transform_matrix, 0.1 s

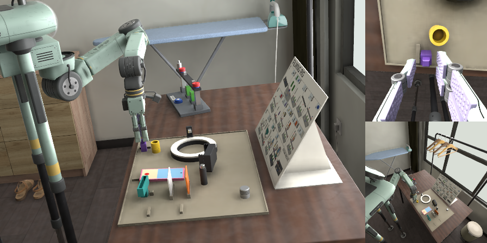R 407 -244 849, 0 0 -100, -44 -90 0, 33. Base. Camera -131 -1684 1497, 41 83 -38, 87 -48 -11
matrix: 0.898 -0.440 0.000 0.407 -0.440 -0.898 0.000 -0.244 0.000 0.000 -1.000 0.849; gripper: 0.033
base: 0.000 0.000 0.000

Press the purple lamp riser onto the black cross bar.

matrix: 0.898 -0.440 -0.001 0.407 -0.440 -0.898 0.002 -0.244 -0.001 -0.001 -1.000 0.822
